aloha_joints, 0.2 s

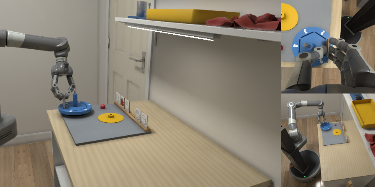R joints -50 65 -84 98 2 107 150, 505 -83 113, -41 -27 -87, -67 74 8, 2, tips 0 -15 176, 30 11 178, 0 11 178, -30 10 178. Torso joints 629. Base. Camera -643 -797 541, 93 24 -29, 26 -96 5
[-0.871, 1.129, -1.469, 1.709, 0.041, 1.867, 2.627, 0.01, 0.000, -0.015, 0.176, 0.030, 0.011, 0.178, 0.000, 0.011, 0.178, -0.030, 0.010, 0.178, 0.629, 0.000, 0.000, 0.000]

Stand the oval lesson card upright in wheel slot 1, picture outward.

[-0.871, 1.129, -1.469, 1.709, 0.041, 1.867, 2.626, 0.07, 0.000, -0.019, 0.176, 0.030, 0.016, 0.178, 0.000, 0.016, 0.178, -0.030, 0.015, 0.178, 0.629, 0.000, 0.000, 0.000]
